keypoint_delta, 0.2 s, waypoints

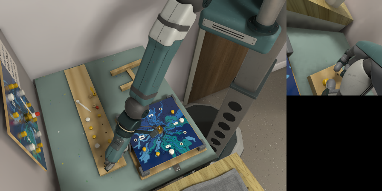R -101 812 316, -12 99 4, -58 -4 -81, 11, tips 18 28 106, 17 65 108, 6 43 74. Base. Camera 840, 0 80 60, 100 1 0

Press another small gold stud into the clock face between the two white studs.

R501507506500500505495499497t500500501i501500501m500500499 B500500500
